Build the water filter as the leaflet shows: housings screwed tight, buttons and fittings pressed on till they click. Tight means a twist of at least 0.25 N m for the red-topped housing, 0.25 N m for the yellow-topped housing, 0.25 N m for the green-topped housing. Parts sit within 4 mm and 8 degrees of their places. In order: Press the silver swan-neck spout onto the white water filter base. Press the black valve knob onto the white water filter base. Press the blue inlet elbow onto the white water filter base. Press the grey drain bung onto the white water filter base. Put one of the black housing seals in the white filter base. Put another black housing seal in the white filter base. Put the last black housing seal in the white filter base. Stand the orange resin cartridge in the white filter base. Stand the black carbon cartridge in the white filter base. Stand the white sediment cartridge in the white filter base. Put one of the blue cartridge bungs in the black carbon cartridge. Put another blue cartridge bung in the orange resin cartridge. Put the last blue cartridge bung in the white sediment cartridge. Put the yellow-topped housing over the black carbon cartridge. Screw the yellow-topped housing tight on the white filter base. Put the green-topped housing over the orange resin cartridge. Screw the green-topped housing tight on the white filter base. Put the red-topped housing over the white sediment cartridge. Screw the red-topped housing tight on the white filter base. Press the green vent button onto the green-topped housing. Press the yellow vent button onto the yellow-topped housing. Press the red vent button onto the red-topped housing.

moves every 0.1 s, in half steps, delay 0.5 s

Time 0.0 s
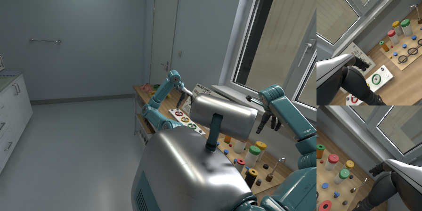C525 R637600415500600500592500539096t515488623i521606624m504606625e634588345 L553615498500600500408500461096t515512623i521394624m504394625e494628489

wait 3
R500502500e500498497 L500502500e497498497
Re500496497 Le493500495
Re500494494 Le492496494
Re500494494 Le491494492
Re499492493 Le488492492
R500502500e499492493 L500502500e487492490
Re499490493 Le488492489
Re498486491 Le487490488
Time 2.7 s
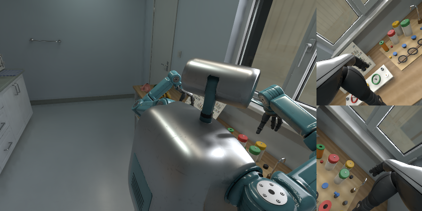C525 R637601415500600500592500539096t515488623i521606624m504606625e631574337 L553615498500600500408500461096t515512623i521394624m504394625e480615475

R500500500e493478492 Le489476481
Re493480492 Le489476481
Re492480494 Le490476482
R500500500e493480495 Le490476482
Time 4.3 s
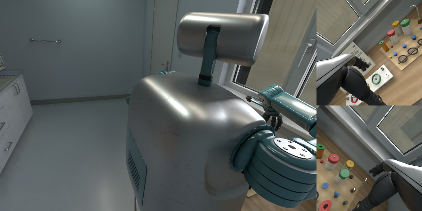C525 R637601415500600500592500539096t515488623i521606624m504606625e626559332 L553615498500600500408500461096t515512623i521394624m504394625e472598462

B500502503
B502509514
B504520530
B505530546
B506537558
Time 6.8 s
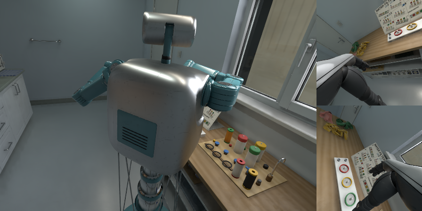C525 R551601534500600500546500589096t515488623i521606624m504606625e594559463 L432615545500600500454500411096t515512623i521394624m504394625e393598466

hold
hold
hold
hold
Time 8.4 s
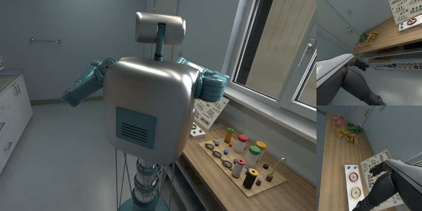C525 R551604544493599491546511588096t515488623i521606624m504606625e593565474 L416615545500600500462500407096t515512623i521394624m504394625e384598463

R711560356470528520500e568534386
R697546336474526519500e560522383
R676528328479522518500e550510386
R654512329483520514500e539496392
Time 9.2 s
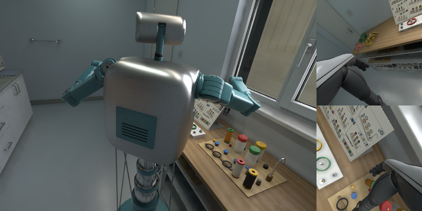C525 R633626497454580461561560551096t515488623i521606624m504606625e622581433 L416615545500600500462500407096t515512623i521394624m504394625e384598463

R528488455
R511496482
hold
R498500501
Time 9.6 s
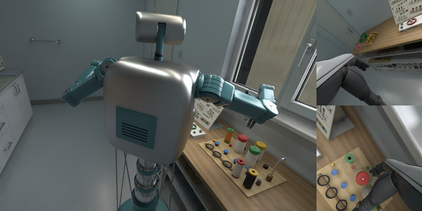C525 R655623467445574462562567541096t515488623i521606624m504606625e627578415 L416615545500600500462500407096t515512623i521394624m504394625e384598463

hold
hold
Ri499500500m500495500
Ri497500500m500471496
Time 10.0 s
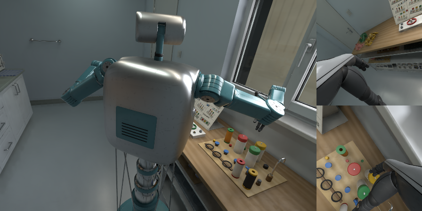C525 R658622461444573462562568539096t515488623i521606624m504606625e628576412 L416615545500600500462500407096t515512623i521394624m504394625e384598463

Ri495500500m501447477
Ri495500500m502447460
Rm502468455
Rm501489471
Rm500499489
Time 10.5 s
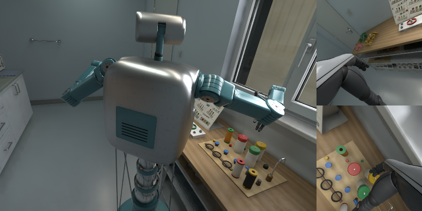C525 R658622461444573461562568539096t515488623i520606624m504597625e628576412 L416615545500600500462500407096t515512623i521394624m504394625e384598463

Rm500500496
hold
hold
hold
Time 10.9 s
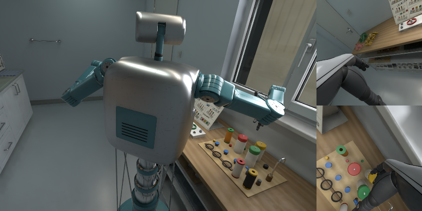C525 R658622461444573461562568539072t515488623i515605624m506544578e628576412 L416615545500600500462500407096t515512623i521394624m504394625e384598463

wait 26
R517506483506502498500t500504501i500490502
R535510464513504494500t500510502i500485502
R552514447521506490500t500511501i500484501
R563518435526508488500t500513500i500488500
R571520426529508488500t500510500i500489500
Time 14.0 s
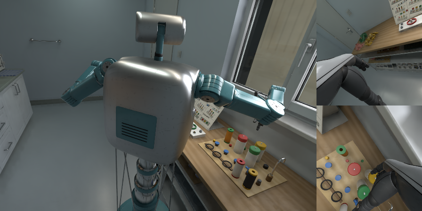C525 R658622461444573461562568539072t515488623i515605624m506544574e628576412 L416615545500600500462500407096t515512623i521394624m504394625e384598463

R570520425529508488500t500511500i500488500
R553516433524506488500t500512500i500489500
R534514447518506490500t500511500i500488500
R520514456515504493500t500510500i500495500e490490461
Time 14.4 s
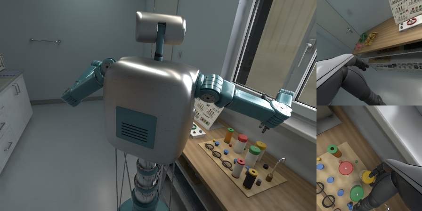C525 R668625451447581474567558545051t515500625i515588625m506544574e628573400 L416615545500600500462500407096t515512623i521394624m504394625e384598463

R518516456513504494500t500509500i500495500e487512466
R513518444515504493500t500502500e476536457
R507522434518506493500t500508498i501487497m500500499e463552448
R500522426519506492500t500502500i500499500m500500501e455556444
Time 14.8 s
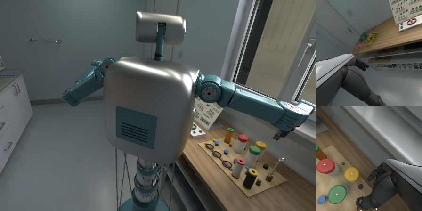C525 R680629438453588492574544551030t515514625i515574626m506544574e627567387 L416615545500600500462500407096t515512623i521394624m504394625e384598463

R494526416522506489500t500505499i500496499m500499500e445556439
R486530404526508488500t501514497i501490497m500500498
R482532405526508488500t500501500i500503500m500500501
R482534421522506489500i499507501m500500501
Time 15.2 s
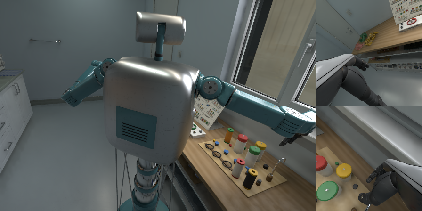C525 R683633427458591504578533554019t515521624i516567625m506544574e622573378 L416615545500600500462500407096t515512623i521394624m504394625e384598463

R480548459515504493500
R478566495510502497500
R479568515509502498500
R482558518506502498500
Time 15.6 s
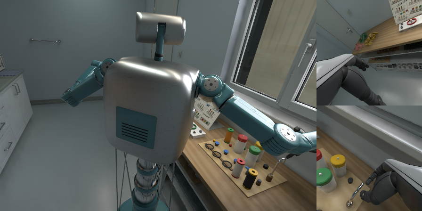C525 R681639408467591523583516554005t516531623i516559623m506544573e609586366 L416615545500600500462500407096t515512623i521394624m504394625e384598463

R488538513503502497500
R495516507502500499500
hold
hold
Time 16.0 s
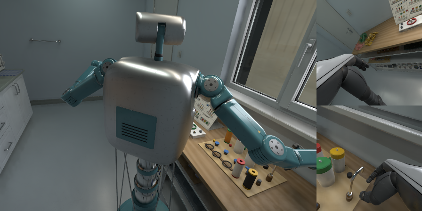C525 R677651405471590533584508553016t515525624i515569625m506543574e602595365 L416615545500600500462500407096t515512623i521394624m504394625e384598463

hold
hold
hold
R500498497
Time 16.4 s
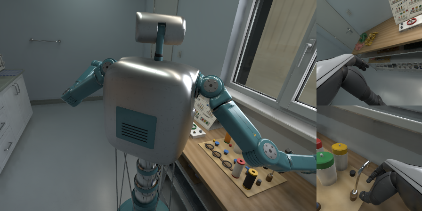C525 R675656406472590534585506553016t515525624i515569625m506543574e600598367 L416615545500600500462500407096t515512623i521394624m504394625e384598463

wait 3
R495520510
R490540519
R489548520
R487546519
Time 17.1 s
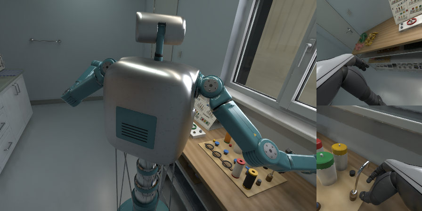C525 R675656406472590534585506553016t515525624i515569625m506543574e600597367 L416615545500600500462500407096t515512623i521394624m504394625e384598463

R487542516
R489536512
R491528511
R494520508
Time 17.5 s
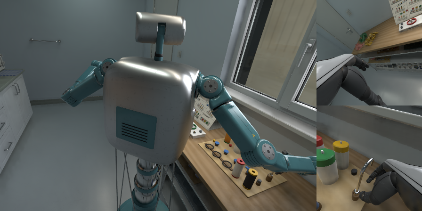C525 R674662409472590534585506553016t515525624i515569625m506543574e599600369 L416615545500600500462500407096t515512623i521394624m504394625e384598463

R495510504
hold
R500500500
hold
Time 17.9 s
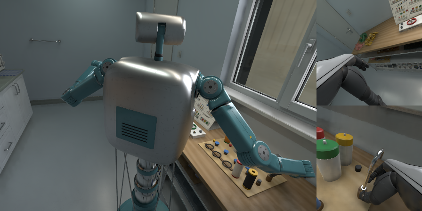C525 R671670412472590534585506553016t515525624i515569625m506543574e598604372 L416615545500600500462500407096t515512623i521394624m504394625e384598463

Rt500502500i500499500
Rt500504500i500497500
hold
Rt500504500i500497500
Rt500503500i500496500
Rt500503500
Rt500503500i500496500
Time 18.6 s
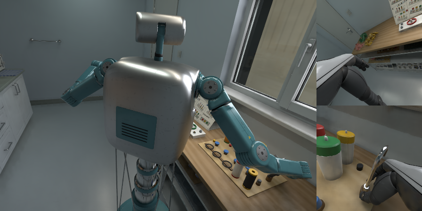C525 R671671413472590534585506553015t515526624i515568625m506543574e598605373 L416615545500600500462500407096t515512623i521394624m504394625e384598463

Rt500503500i500496500
Rt500498500i500496500
Ri500498500
Rt500509498i501492498m500500499
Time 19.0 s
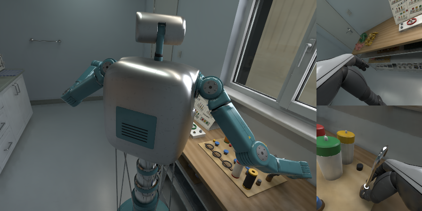C525 R671671413472590534585506553009t515530624i515564625m506543574e598605373 L416615545500600500462500407096t515512623i521394624m504394625e384598463

Rt502520494i503484494m500500497
Rt502520494i503483493
Rt502517494m500500497
R500496500t502518494i503482493m500500497
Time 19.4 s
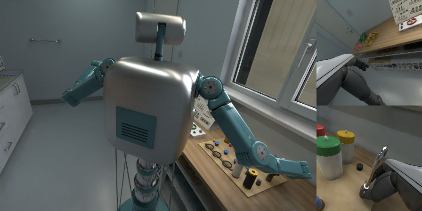C525 R671671413472590534585506553007t515530624i515561625m506543574e598604373 L416615545500600500462500407096t515512623i521394624m504394625e384598463

R502476499m500500497
R502450499t501519494m500500497
R497424500500506500500t502520493i503481492m500500497e485472452
R492410497502514499500m500500497e475466440
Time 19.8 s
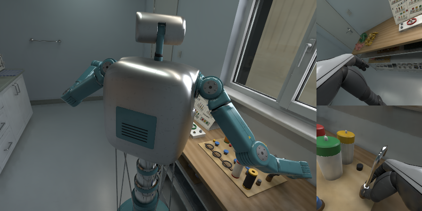C525 R671671413472590534585506553004t515532624i516559625m506544572e598604373 L416615545500600500462500407096t515512623i521394624m504394625e384598463

R481414490502524499500t502521492i504479491m500500497e458470436
R474422488502534499500t502524491i504477490m500500497e446478441
R471430488502538499500t503524491e444484450
R474440491502540499500i503476489m500501498e447490463
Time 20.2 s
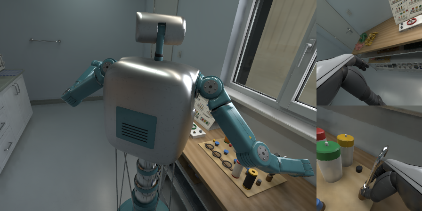C525 R671664412473590534585506552004t515533624i516559625m506544568e596601367 L416615545500600500462500407096t515512623i521394624m504394625e384598463

R477460491503540500500e452502478
R478476493503538500500e454516492
R477486491500538500500t507524491i505477490
R472488489499540498500
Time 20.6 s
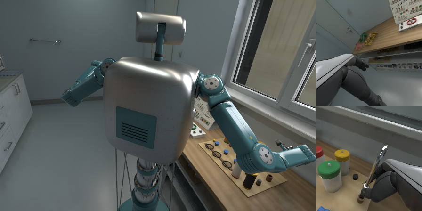C525 R667646411481590539594505534003t515533624i519559625m507544564e586596354 L416615545500600500462500407096t515512623i521394624m504394625e384598463

R470486489499540498500
R472484489502536499500
R484490493500522500500
Rt502525490
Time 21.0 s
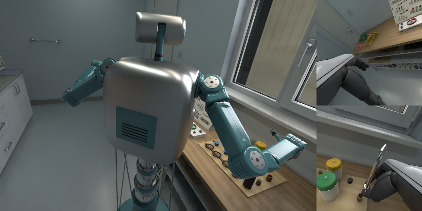C525 R662638409494590543600504506004t514533624i516559625m507545563e576598352 L416615545500600500462500407096t515512623i521394624m504394625e384598463

hold
hold
hold
hold
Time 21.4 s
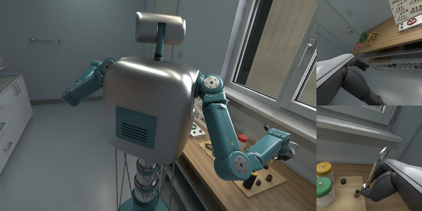C525 R657635406507590543598503479004t517533624i516559625m507545563e567604354 L416615545500600500462500407096t515512623i521394624m504394625e384598463

R498500501
R498502501
Rt501524490
hold
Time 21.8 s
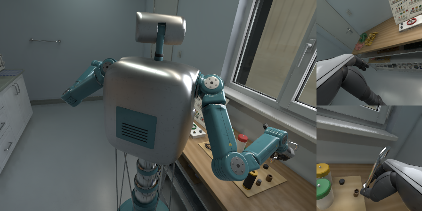C525 R657635406507590542597503478004t517533624i516559625m507545563e567604354 L416615545500600500462500407096t515512623i521394624m504394625e384598463

hold
B501501500
B505505500
B511511500
B517518500
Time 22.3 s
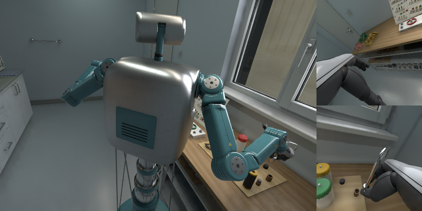C525 R657636406507590542597503478004t517533624i516559625m507545563e567604354 L416615545500600500462500407096t515512623i521394624m504394625e384598463

B523523499
B529528499
B533533500
B537537500
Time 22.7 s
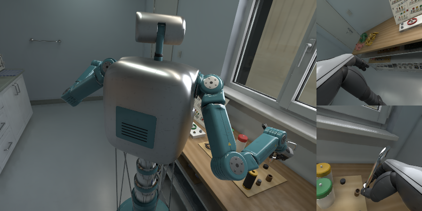C525 R656636409507590543597503478004t517533624i516559625m507545563e566604357 L415614547500600500462500407096t515512623i521394624m504394625e383598466

B540541499
B543544499
B545546500
Rt500524490 B547548500
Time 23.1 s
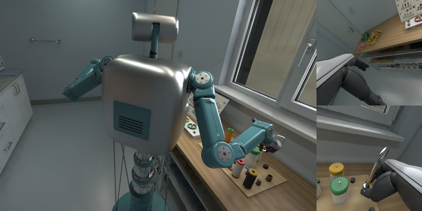C525 R649636425507590542597503478004t517533624i516559625m507545563e559604373 L409615564500600500462500407096t515512623i521394624m504394625e377598482

B548549499
B549549499
B548548500
B547546500
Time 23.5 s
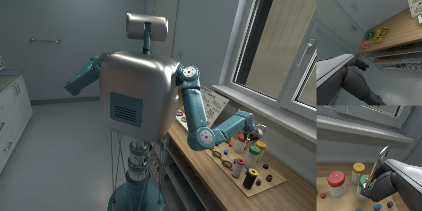C525 R638636450507590542597503478004t517533624i516559625m507545563e548604398 L398615589500600500462500408096t515512623i521394624m504394625e366598507

B545544499
B542542499
B538539499
B534535500
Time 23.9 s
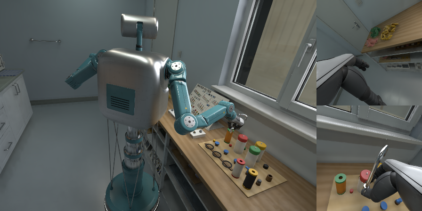C525 R626636478507590542597503477004t514533624i516559625m507545563e536604426 L386615618500600500462500408096t515512623i521394624m504394625e354598535

B530531500
Rt504524491 B526526500
B520520500
B514514500
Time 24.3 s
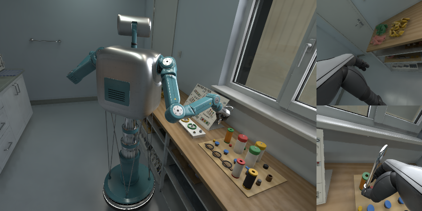C525 R616635502507590542597503477004t514533624i516559625m507545563e526604450 L376615643500600500462500408096t515512623i521394624m504394625e344598560

B509509500
hold
hold
hold
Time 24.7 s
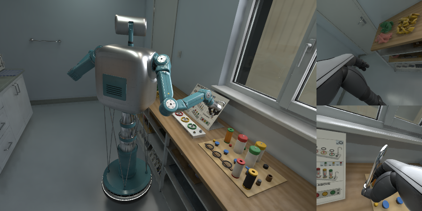C525 R609635518507590542597503477004t515533624i516559625m507545563e520604466 L370615658500600500462500408096t515512623i521394624m504394625e338598576

hold
hold
R498502501500502500500
R491514502500514500500
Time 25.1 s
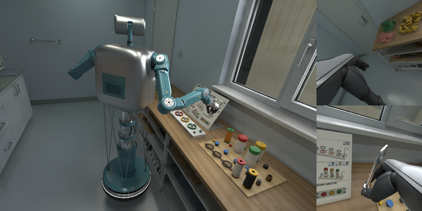C525 R608636521507590542597503477004t515533624i516559625m507545563e518604469 L369615661500600500462500408096t515512623i521394624m504394625e336598579

R484526506500526500500
R477534504499532498500
R475536498499534498500e461530528
R475534492499534498500e467516517
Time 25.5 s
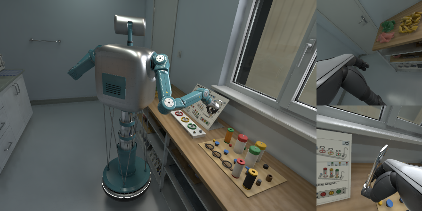C525 R608636520507590542597503477004t515533624i516559625m507545563e518604469 L369615661500600500462500408096t515512623i521394624m504394625e336598579

R478530493499534498500e476512512
R480526496500534500500e483512514
R482522497500532500500e492512515
R482522494499532498500e493510514
